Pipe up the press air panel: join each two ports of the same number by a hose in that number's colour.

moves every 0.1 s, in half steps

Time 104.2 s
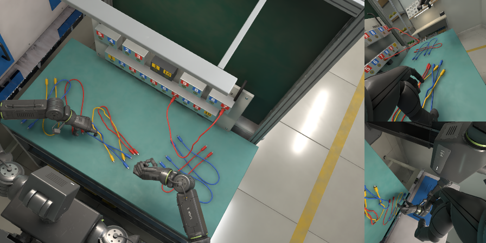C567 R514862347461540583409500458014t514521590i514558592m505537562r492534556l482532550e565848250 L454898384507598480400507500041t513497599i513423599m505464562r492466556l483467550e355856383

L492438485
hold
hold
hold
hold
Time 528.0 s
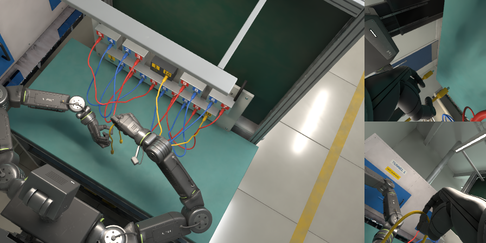C567 R487822371442568545449427546000t516530590i516544592m505538553r491536547l482535542e564848293 L483881376593536493514482597014t514479590i514442592m506463563r492466555l482467550e376840395

hold
L514508499
L529516496
L542520494500500503500
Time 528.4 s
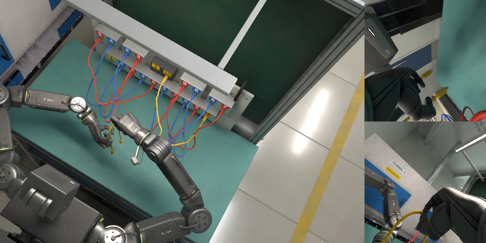C567 R487822371442568545449427546000t516530590i516544592m505538553r491536547l482535542e564849293 L485882376593536493514482597014t514479590i514442592m506463563r492466555l482467550e378841396

L545514493
L542508494
L535502493
L524500494
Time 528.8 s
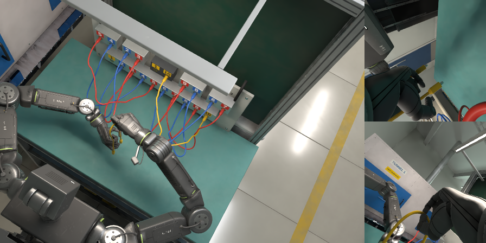C567 R487822371442568545449427546000t516530590i516544592m505538553r491536547l482535542e564848293 L493884376592538493514482597014t514479590i514442592m506463563r492466555l482467550e386842398

hold
hold
hold
hold
hold
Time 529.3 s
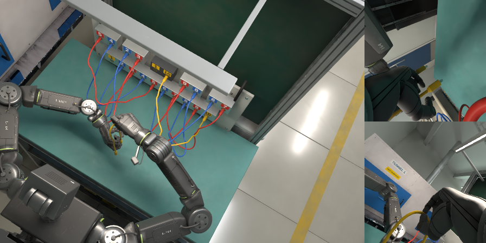C567 R487822371442568545449427546000t516530590i516544592m505538553r491536547l482535542e564848293 L494884375592538494514482597014t514479590i514442592m506463563r492466555l482467550e387842398

hold
L496498499
hold
hold
hold
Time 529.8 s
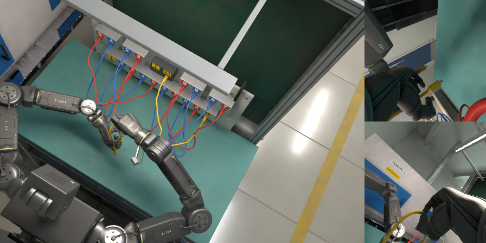C567 R487822371442568545449427546000t516530590i516544592m505538553r491536547l482535542e564849293 L494884375592537494514482597014t514479590i514442592m506463563r492466555l482467550e387842398

hold
Lt500496500i500505500
hold
Lt500496500i501505500
Li501505500
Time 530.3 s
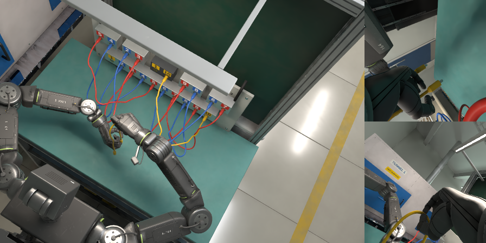C567 R487822371442568545449427546000t516530590i516544592m505538553r491536547l482535542e564849293 L494884375592538494514482597007t514475590i515447592m506463563r492466555l482467550e387842398

Lt500498500i501505500
Lt500498500i500505500
Lt500498500i500505500
Lt500497500i500505500
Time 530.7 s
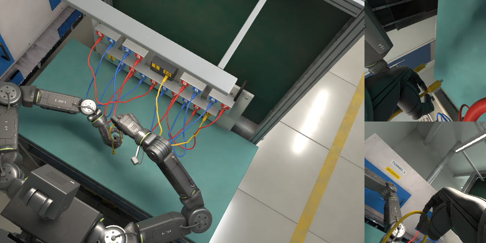C567 R487822371442568545449427546000t516530590i516544592m505538553r491536547l482535542e564849293 L494884375592538494514482597002t515473590i515453592m506463563r492466555l482467550e387842398

Lt500497500i501505500
Lt500496500i501505499
Lt500495500i501505499
Li501505498
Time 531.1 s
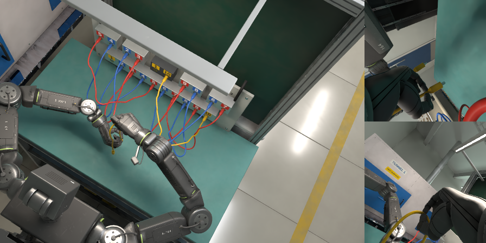C567 R487822371442568545449427546000t516530590i516544592m505538553r491536547l482535542e564849293 L494884375592538494514482597000t515471592i516456593m506463563r492466555l482467550e387842398

Lt500499499i500502499
Lt501490494i502510493m500500498r500500499l501500499
Lt502482488i503517486m500500497r500500497l501500498
Lt503477484i505521481
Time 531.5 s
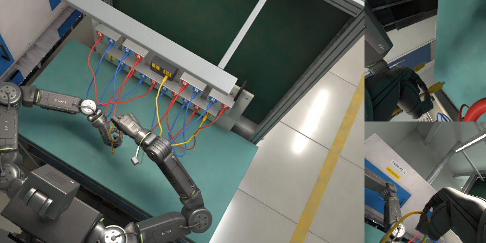C567 R487822371442568545449427546000t516530590i516544592m505538553r491536547l482535542e564849293 L494884375592538494514482597000t515470591i516456592m506463560r492466554l482467549e387842398

Lm500500497l500500498
Lt502481489i504518487r500500498l500500498
Lt502486493i503514491m500500497r500500498
Lt501489495i502511493r500500498l500500498
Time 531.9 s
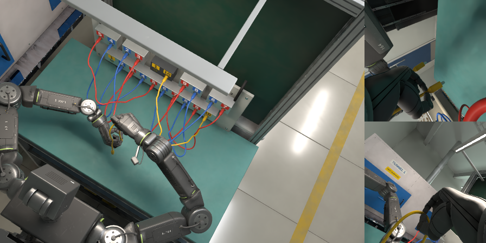C567 R487822371442568545449427546000t516530590i516544592m505538553r491536547l482535542e564849293 L494884375592538494514482597000t515470591i516456592m506463557r492466551l482467547e387842398

Lt501489494m500500497r500500498
Lr499500498l500500498
Li502512492m500500498r499500498
L500498497501500498500m500500498r500499498l500499498
R500500503 L498488496513502498500
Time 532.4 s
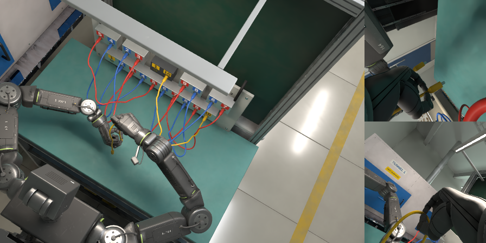C567 R487822371442568545449427546000t516530590i516544592m505538553r491536547l482535542e564849293 L494884375593537494514482597000t515470591i516456592m506463554r492466549l482466544e387842398

R502502507 L497474495528506498500m500499498r500499499
R507502514 L494454492549510497500r500499499l500499499
R510502516 L491438489565514497500
R515504523 L491424489576516496500t501486493i502513491e504372480
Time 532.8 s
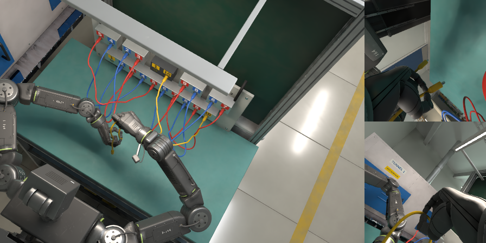C567 R488823374442568545450427546000t516530590i516544592m505538553r491536547l482535542e563849294 L493878374593537498518459590000t515470591i516456592m506462553r492465547l482465543e386832397

R515506529 L491420492582518496500t502484491i503515489r499499499
R517506533 L498416509583518497500t502482489i503517487
R517506533 L507412529583516497500t502480487i504519485
R519506534 L524416565572514498500t503478486i505520483
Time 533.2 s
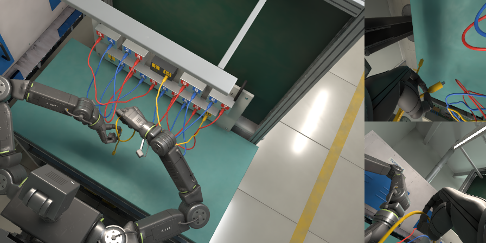C567 R491824379442568544449427546000t516530590i516544592m505538553r491536547l482535542e562851297 L493864376594533505524422558000t515470591i516456592m506462552r491464547l482465543e387810391

R519508534 L539424596558512496500t503478485i505521482
R519506537 L554444619547510497500
R519506537 L561464630545508496500e556500505
R517506535 L564486629549508497500
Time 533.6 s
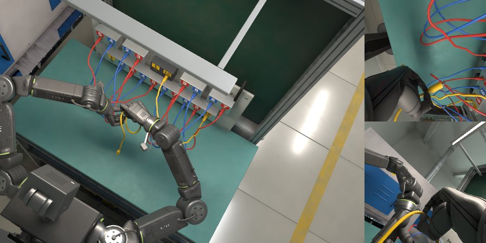C567 R494825386442568544449427546000t516530590i516544592m505538553r491536547l482535542e560853301 L501853394595529509526408528000t515470590i516456592m506462552r491464547l482465543e394805390

R517506533e491504516 L565500625555510497500
R517506530 L564512617555510497500
R515506531 L562518610549510497500
R515504529 L555524599537506497500
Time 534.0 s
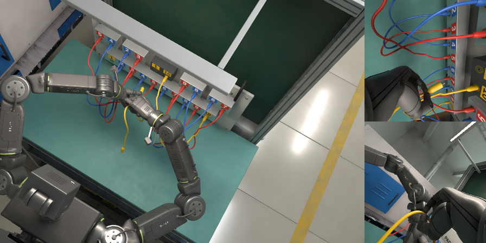C567 R498826391442568544449427546000t516530590i516544592m505538553r491536547l482535542e558853305 L513854415596525511525403496000t515470590i516456592m506462552r491464547l482465543e405807391

R512504526 L549526591523502498500
R509502518 L542526577510500498500
R505502512 L535522564
R503500505 L522518542
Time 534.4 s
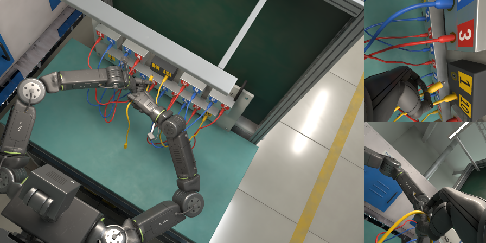C567 R500827396442568545449427546000t516530590i516544592m505538553r491536547l482535542e557854307 L521858430597523511525404486000t515469590i516456592m506462552r491464547l482465543e416815393

L512510520
R498498499
hold
hold
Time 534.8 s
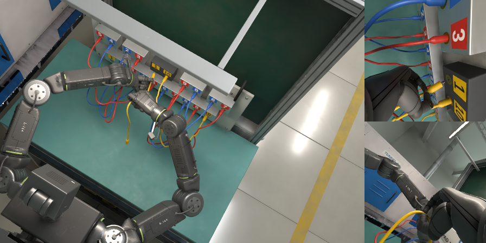C567 R500827396442568545449427546000t516530590i516544592m505538553r491536547l482535542e556854307 L523859432597523512524404486000t515469590i516456592m506462552r491464547l482465543e418818393

hold
hold
hold
hold
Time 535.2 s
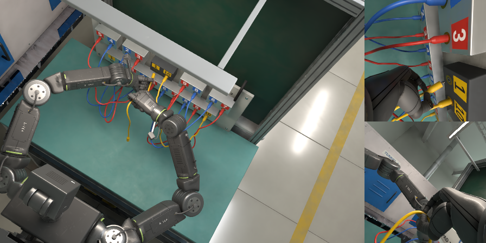C567 R500827396442568545450427546000t516530590i516544592m505538553r491536547l482535542e556854307 L523859432597523512524404487000t515469590i516456592m506462552r491464547l482465543e418818393

hold
hold
hold
hold
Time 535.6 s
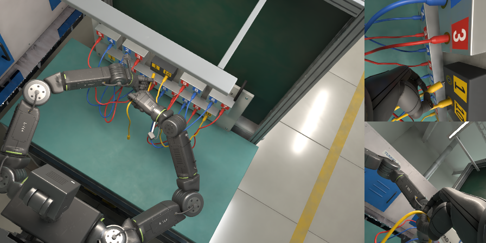C567 R500827396442568545450427546000t516530590i516544592m505538553r491536547l482535542e556854307 L523859432597523512524404487000t515469590i516456592m506462552r491464547l482465543e418818393

hold
hold
hold
hold
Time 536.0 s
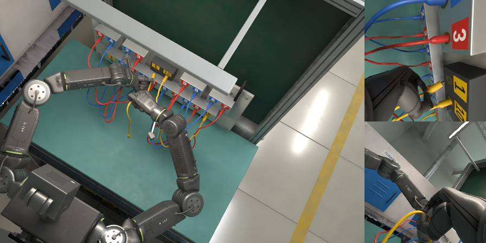C567 R500827396442568545450427546000t516530590i516544592m505538553r491536547l482535542e556854307 L523859432597523512524404487000t515469590i516456592m506462552r491464547l482465543e418818393

L496496499
L496494502
L498494506
L501496508
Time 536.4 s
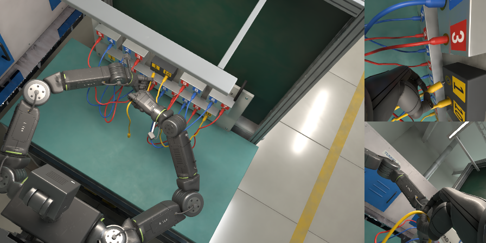C567 R500827396442568545450427546000t516530590i516544592m505538553r491536547l482535542e556854307 L522859433597523512524404487000t515469590i516456592m506462552r491464547l482465543e418818393

L501498508
L502500507
L502498507
L500498506
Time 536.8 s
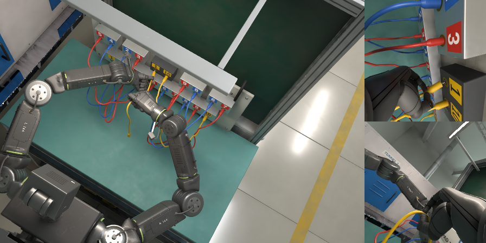C567 R500827396442568545450427546000t516530590i516544592m505538553r491536547l482535542e556854307 L523859435597523512524404487000t515469590i516456592m506462552r491464547l482465543e419819393

L495498506
L489498507
L485498508
L487498510
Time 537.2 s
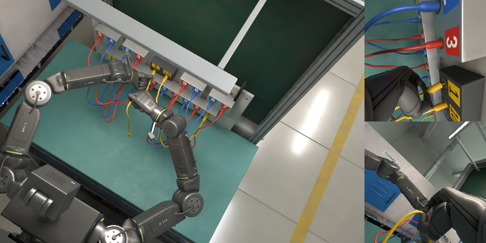C567 R500827396442568545450427546000t516530590i516544592m505538553r491536547l482535542e556854307 L522859436597523512524404487000t515469590i516456592m506462552r491464547l482465543e419820393

L493498515
L503498518
L510500522
L513502524
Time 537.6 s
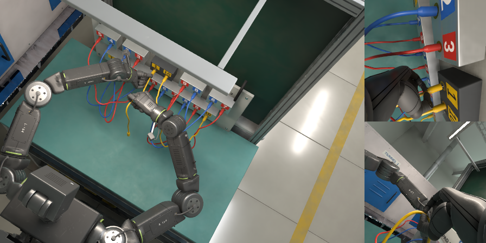C567 R500827395442568545449427546000t516530590i516544592m505538553r491536547l482535542e556854307 L522858437597523511524404486000t515469590i516456592m506462552r491464547l482465543e420821393

L512500520
L510500519i505521483
L506502515
L498500514
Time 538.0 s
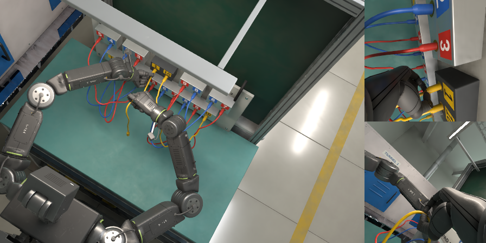C567 R500827395442568545449427546000t516530590i516544592m505538553r491536547l482535542e556854308 L523858438597523512524404487000t515469590i516456591m506462552r491464547l482465543e422822393

L498502514
L501504511
L498502506
L493500499
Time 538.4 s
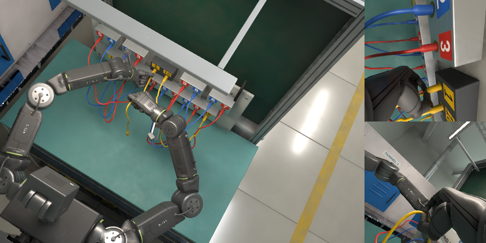C567 R500827395442568545449427546000t516530590i516544592m505538553r491536547l482535542e556854308 L523858438597522512524404486000t515469590i516456591m506462552r491464547l482465543e421822393

L493500499
hold
hold
hold
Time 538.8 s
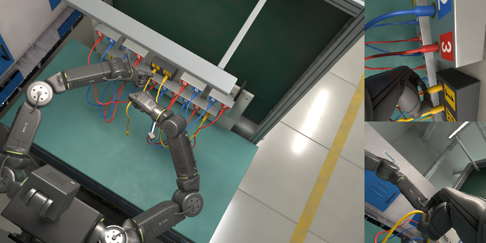C567 R500827396442568545450427546000t516530590i516544592m505538553r491536547l482535542e556854308 L522858438597523512524404486000t515469590i516456592m506462552r491464547l482465543e420821393

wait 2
Lt502483489i504516487m500501502r500500501l500501501
Lt501495498i501502496m500501506r500501503l501502502
Lt500507501i499489500r500502507l501503505
Lt499510500i498486500r500501505l501501506
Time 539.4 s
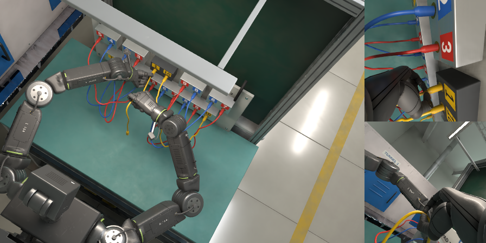C567 R500827396442568545450427546000t516530590i516544592m505538553r491536547l482535542e556854307 L522858438597523512524404486000t515470590i516454591m506463557r491466550l482467545e420821393

Lt500511501i498486500m499500505
Li499494500r500500503
Lt500502500r500500503l500500501
Lt500499500r500500504
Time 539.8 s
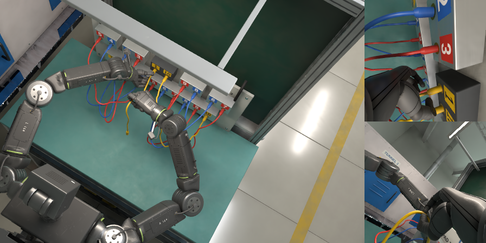C567 R500827396442568545449427546000t516530590i516544592m505538553r491536547l482535542e556854307 L522859438597523512524404487015t514480591i514441591m505463562r491466554l482467550e420821393

Li500501500r500500504
hold
Lr501500502
L497498497
R498498496 L481494495
R495498493 L462490489r500500499
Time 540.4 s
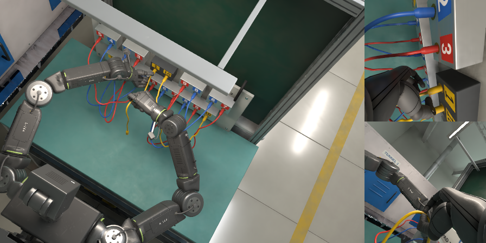C567 R500827396442568545450427546000t516530590i516544592m505538553r491536547l482535542e556854307 L521858438597523512524404487013t514479591i514442591m505463562r492466558l482467550e419821393

R492498491 L435484469e428466505
R491498489 L414482443r499500498e405450498
R492498488 L401478416
R492500488 L396480397
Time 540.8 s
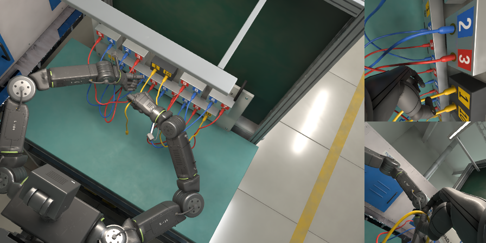C567 R499827395442568545449427546000t516530590i516544592m505538553r491536547l482535542e557854306 L509856431597522512524404486013t514479591i514442591m505463562r492466556l482467550e404813393

R493500486t501514492i503486490 L398486385493498499500
R492500488t500510495i502490493 L403496379481494497500
R495500488t500507496i502492495 L415512381461484496500e410484476
R493500489 L428528387443476494500e428500483
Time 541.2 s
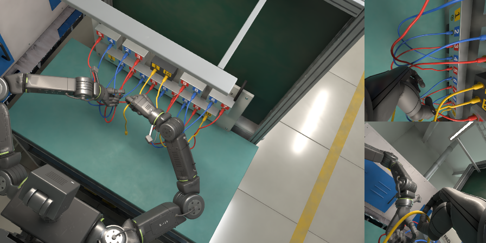C567 R498827393442568545450427546000t515530590i516544592m505538553r491536547l482535542e558854305 L492854411597522514522403496013t514479591i514442591m505463562r491466556l482467550e385806389

R493500489 L446540402431470492500
R493498489 L462546415425468489500
R495498488 L472550427422468490500
R495498488 L480552434422466490500
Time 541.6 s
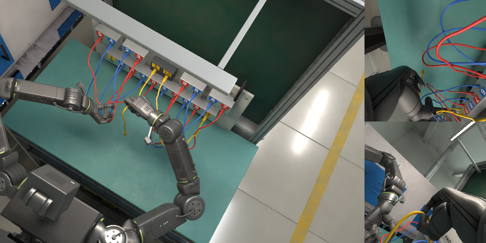C567 R497827391442568545449427546000t515529590i516543592m505538553r491536547l482535542e558854304 L484862397594524523513409539013t514479591i514442591m505463562r491466556l482467550e376809388

R493500486 L482552438422466490500
R493500486 L485552440422466490500
R493500486 L485552440424466488500
R492498488 L485552440424466488500
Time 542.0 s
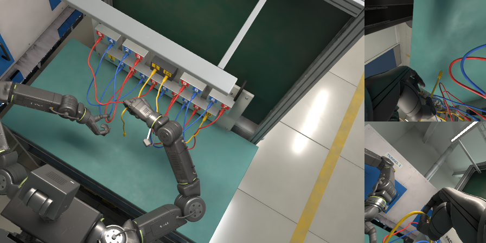C567 R496827389442568545450427546000t515529590i516543592m505538553r491536547l482535542e559854303 L481871387591530530496436577013t514479591i514442591m505463562r491466556l482467550e372817390

R492498488 L485552440425468489500
R493498489 L485550443427468488500
R495498490 L486542452438472490500
R495498490 L490532463451478493500
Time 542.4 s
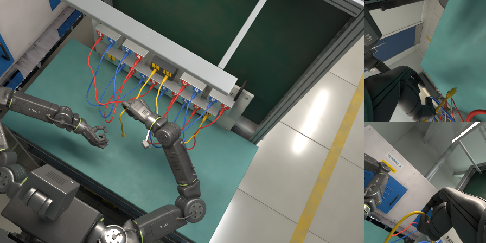C567 R495827388442568545449427546000t515529590i516543592m505538553r491536547l482535542e559854302 L479880378587538533476475594013t514479591i514442591m505463562r491466556l482467550e367829391

R496498492 L492518475470488495500
hold
hold
hold
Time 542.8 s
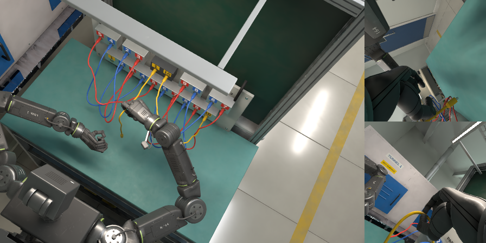C567 R495827387442568545449427546000t515529590i516543592m505538553r491536547l482535542e559854302 L478883375586541532470488595013t514479591i514442591m505463562r491466556l482467550e365835391

hold
hold
L500500497
L501500496
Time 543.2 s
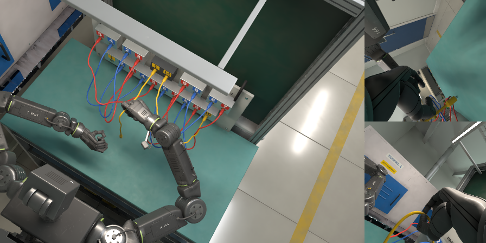C567 R495827387442568545449427546000t515529590i516543592m505538553r491536547l482535542e559854302 L478883375586541532470488595013t514479591i514442591m505463562r491466556l482467550e365835391

hold
hold
hold
hold
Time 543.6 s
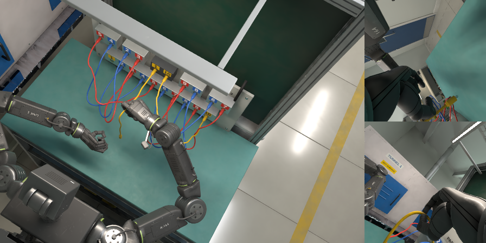C567 R495827387442568545449427546000t515529590i516543592m505538553r491536547l482535542e559854302 L478883375586541532470488595013t514479591i514442591m505463562r491466556l482467550e366835391

hold
hold
hold
L514508509
L527516518503500500500
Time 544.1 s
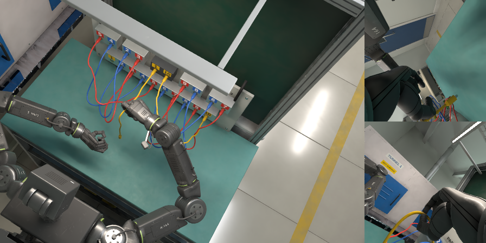C567 R495827387442568545449427546000t515529590i516543592m505538553r491536547l482535542e559854302 L478883375586540532470488595013t514479591i514442591m505463562r491466556l482467550e366835391

L539526528504500501500
L545528530506500502500
L546524529
L546518523
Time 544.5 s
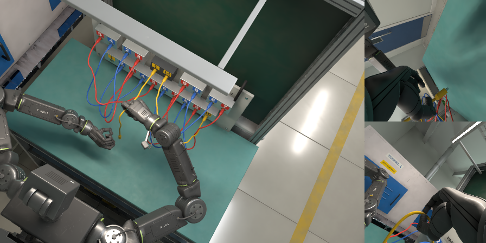C567 R495827387442568545449427546000t515529590i516543592m505538553r491536547l482535542e559854302 L486888380585541533471485595013t514479591i514442591m505463562r491466556l482467550e374838394

L541510516503498500500
L537504512
L523500507
L512498502500500500500
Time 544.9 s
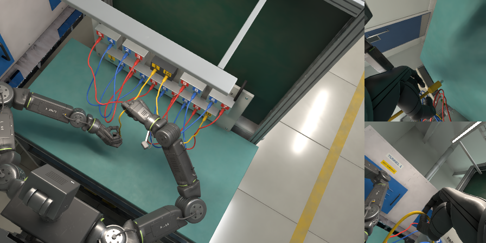C567 R495827387442568545449427546000t515529590i516543592m505538553r491536547l482535542e559854302 L493889383585540534470484594013t514479591i514442591m505463562r491466556l482467550e381839396

hold
hold
hold
Lt500495500i500505500
hold
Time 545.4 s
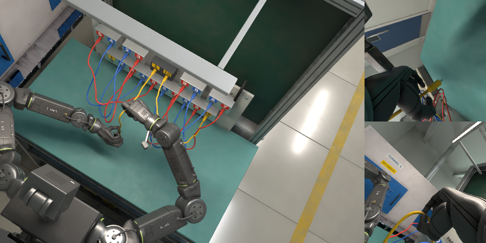C567 R495827387442568545449427546000t515529590i516543592m505538553r491536547l482535542e559854302 L493889383585540533470484594012t514478591i514443591m505463562r491466556l482467550e381839397

Li501505500
Li501505500
Li501505500
Lt500499500i500505500
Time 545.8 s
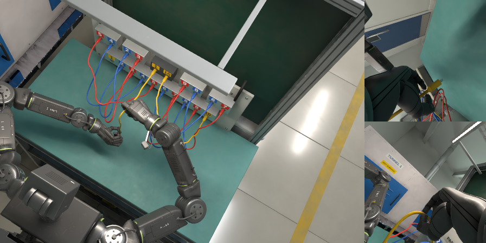C567 R495827387442568545449427546000t515529590i516543592m505538553r491536547l482535542e559854302 L493889383585540533470484594005t514474591i515449592m505463562r491466556l482467550e381839397

Lt500498500i500505500
Lt500497500i500505500
Lt500496500i501505500
Lt500496499i501505499
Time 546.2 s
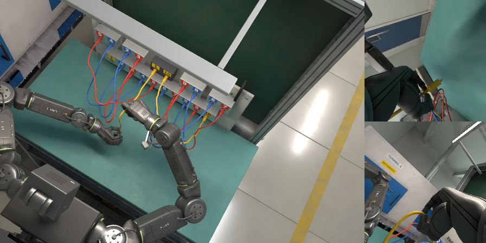C567 R495827387442568545449427546000t515529590i516543592m505538553r491536547l482535542e559854302 L493889383585540533470484594000t514471591i516454592m505463562r491466556l482467550e381839397

Lt500496500i501505499
Lt500495499i500505498
Lt500499499i500501499
Lt502490494i502510493m500500499r500500498l500500499
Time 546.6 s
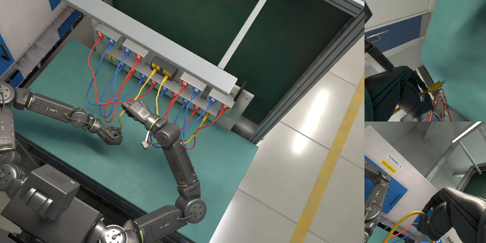C567 R495827387442568545449427546000t515529590i516543592m505538553r491536547l482535542e559854302 L493889383585540533470484594000t514470591i516455593m505463562r491466556l482467550e381839397

Lt503483489i504517487m500500497l500500498
Lt504477484i505521482r500500497l501500498
Lt504478485m500500497l501499498
Li505520484m500500497r500500498l501499498
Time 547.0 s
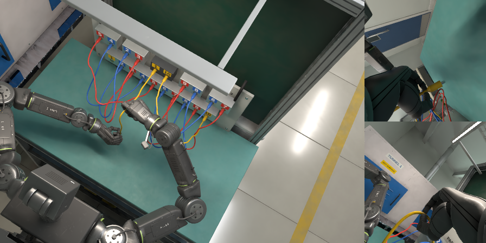C567 R495827387442568545449427546000t515529590i516543592m505538553r491536547l482535542e559854302 L493889383585540533470484594000t514469590i516456591m505463559r492466553l482467548e381839397

Lr500500498
Lm500500497r500500498l500500498
Lr500500498
Lm500500498r500500498l500500498
R497502500500504500500 L491496498503502500500m500500498r500500498
